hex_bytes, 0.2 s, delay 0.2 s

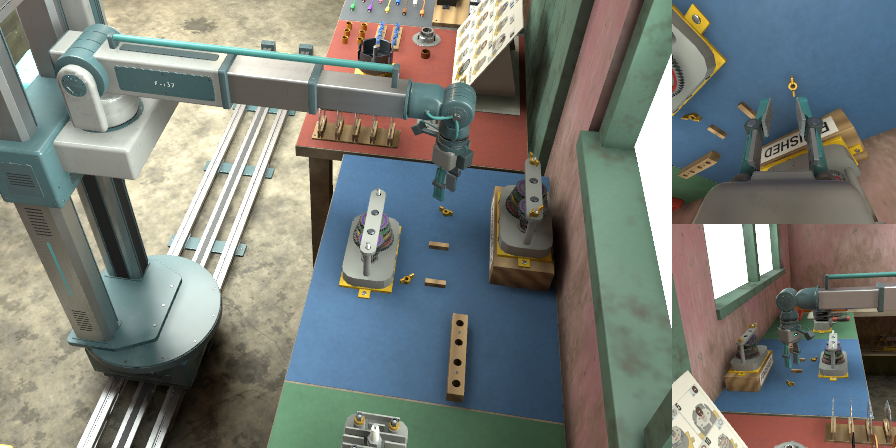R 244 1044 1130, 0 100 0, 70 0 72, 32. Camera 1134, 0 72 70, 100 0 0

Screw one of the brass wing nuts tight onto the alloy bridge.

7FD80A83C7F47EE7DBAB8
